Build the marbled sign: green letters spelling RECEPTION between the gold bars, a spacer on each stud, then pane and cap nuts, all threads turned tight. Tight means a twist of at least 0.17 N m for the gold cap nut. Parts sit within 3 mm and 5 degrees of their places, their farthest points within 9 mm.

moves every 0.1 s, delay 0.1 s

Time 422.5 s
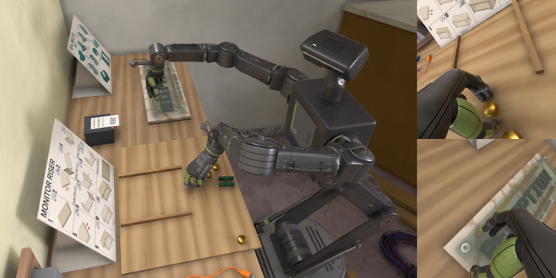C541 R443718575511594467460535585060t515509624i523584625m506584625r490540566l479539560e525671584 L493741469503600503584496554034t515478624i524429626m506428625r490460566l479461560e537658413

Lt500496500i500505500m500504500
Lt500497500i500505500m500504500
Lt500497500i500506500m500505500
Lt500496500i500506500m500504500
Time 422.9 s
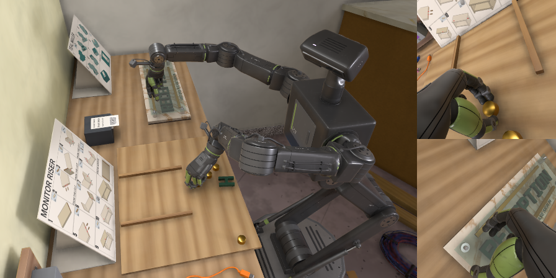C541 R443718575511594467460535585060t515509624i523584625m506584625r490540566l479539560e525671584 L493741469503600503584496554024t515473624i524435626m506434625r490460566l479461560e537658413

Lt500501500i500501500m500505500
Lm500505500
Lt501494499i499504499m500501500
Lt501486497i499508498m500502498r500500497l500500498
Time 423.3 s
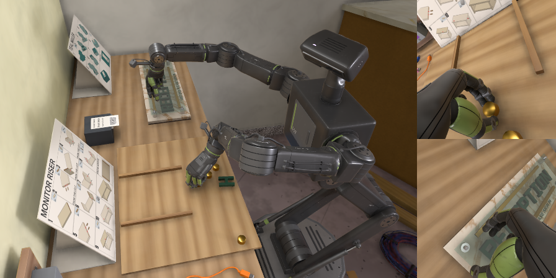C541 R443718575511594467460535585060t515509624i523584625m506584625r490540566l479539560e525671584 L493740469503600503584496554022t515475625i524437626m506438626r490460566l479461560e537658413

Lt501487497i499506498l501500497
Lt501487497i499507498m500504498r500500497
Lt502487497i499508498r500500497l501499497
Lm500505498r500500497
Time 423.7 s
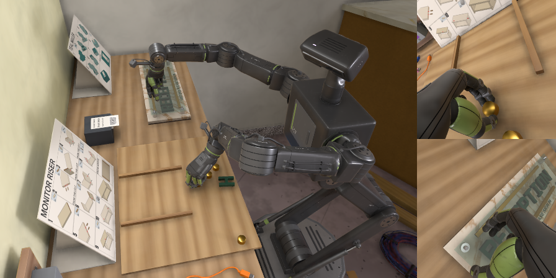C541 R443718575511594467460535585060t515509624i523584625m506584625r490540566l479539560e525671584 L493741469503600503584496554019t514472624i524438626m507437625r490460563l479461557e537658413

Lr500500497l500500498
Lt502487496r500500497l500500498
R505499496500498500500t500511500i500489500m500490500 L501498499t502486496i498509497l500499498
R508500490501496501500i500494500m500495500r500500499l500500499 L502493499m499506498r500499497l500499498
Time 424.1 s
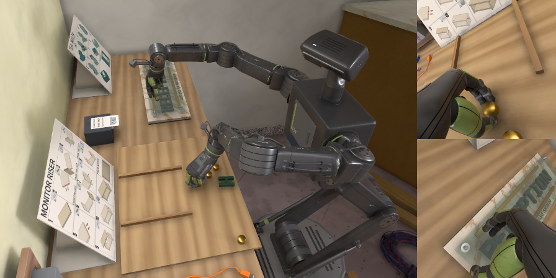C541 R443718575511594467459535584059t515510624i523584625m506584625r490540566l479539560e526671585 L493740469503600503584496554019t514472624i525438626m507437625r490460559l479460554e537658413

R513500480502491501500t500503500r499500500l501500500 L502484499l500499498
R521501469502485501500t500503500i500496500m500496500r499500500 L502474499t503485496
R526501460503481502500t501513498i500492500m500493499r500500499l500501499 L502469497t503484496i498510497r500499499l500499499
R529502456503479502500t500503500i500497500m500497500r501500500l500501500e506500507 L502467495t503483495m500506497
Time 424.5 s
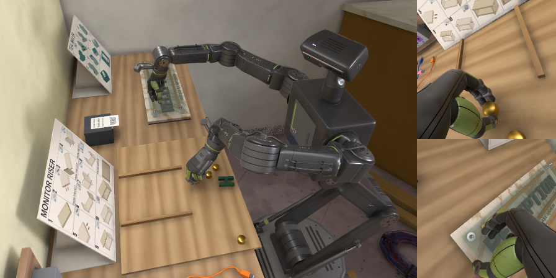C541 R449718565515595472445531577042t515518624i523575625m506576625r489540566l479539560e529672590 L493732469503600503584496554019t515472624i524438626m506437625r490459557l478459552e539653411

R529502454503478502500t501511498i500494499m500494499r500500499l500500499e504499504 L503472488r500498499
R529502454503478502500t499495501i500502500m500501501r500500501l500500501 L505480476i498511496e510488485
R529502454502478502500 L507488464500500501500
R530502454502477503500 L508494454
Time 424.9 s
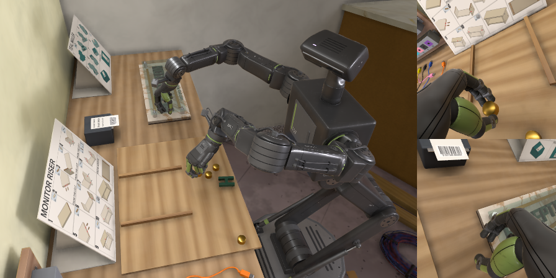C541 R461719546519597483421525556032t515525624i523572625m506572625r490540566l478539559e531671591 L494721461503600503584496553018t515472624i524438626m506438624r490458556l478458551e545647402

R530503455502478503500 L509498450499500501500
R530502455501478503500 L509498449e520502467
R530502455501478503500 L509498449e523502468
R530502455501478504500 L509498450499500501500e524504470
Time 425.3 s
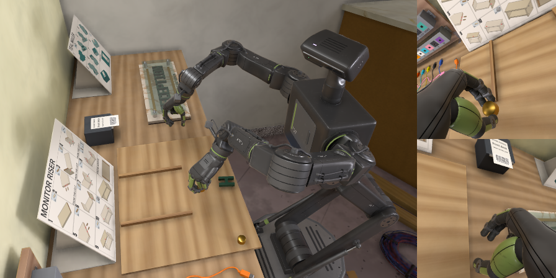C541 R473721526518598492406519527038t515520625i523574625m506574625r490540566l478539560e528671589 L497720439501600502584498554018t515472624i525438626m506438624r490457556l478458551e557647384

R530503455500478504500 L508498451e525506472
R530503455500478503500 L508498453e525507475
R530502455500478504500 L507498461499500500500
R530502455500478504500 L505499474
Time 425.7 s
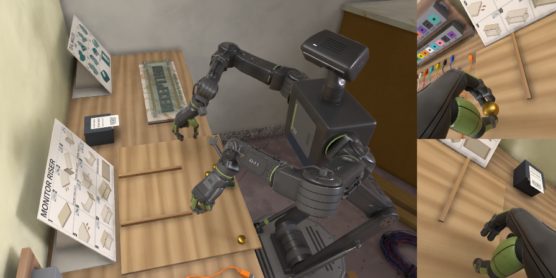C541 R486722507513599499401513494038t515520625i523574625m506574625r490540566l478539560e523671582 L499720418500600501584499554018t515472624i525438626m506438624r490457556l478458551e570650370

R530503456499478504500 L503499486
R529503456499478504500e488501479
R528504459499479503500e489502480
R524507466499483503500e492504484 L502500499
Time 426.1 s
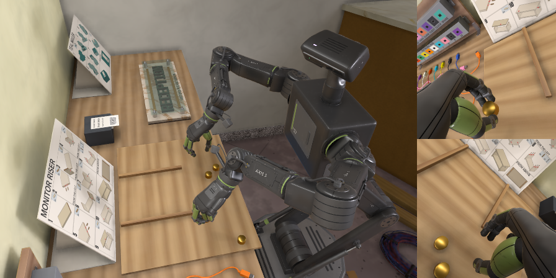C541 R498724487507600502408507462038t515520625i523574625m506574625r490540566l478539560e517671571 L500719413500600500585499553018t515472624i525438626m506438624r490457556l478458551e572651368

R517513476499488502500 L502500499500500501500
R510516487499494501500 L502499499
R504515494499497500500
R502513499
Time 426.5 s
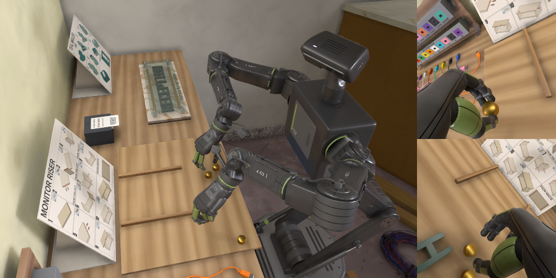C541 R503730479504600502415504448038t515520625i523574625m506574625r490540566l478539560e515675567 L500719413499600500585500553018t515472624i525438626m506438624r490457556l478458551e573652368

R501508500
R502503499
hold
hold
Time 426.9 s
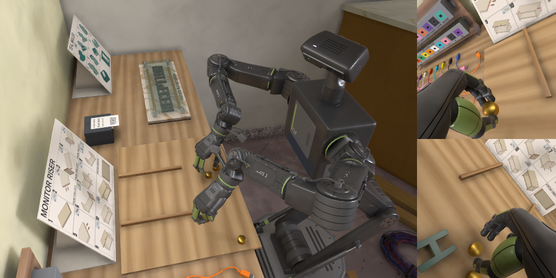C541 R503733479504600502415505447038t515520625i523574625m506574625r490540566l478539560e515676567 L500719413500600500584500553018t515472624i525438626m506438624r490457556l478458551e573652368

hold
Lm500505499r499499500
hold
R501500499
hold
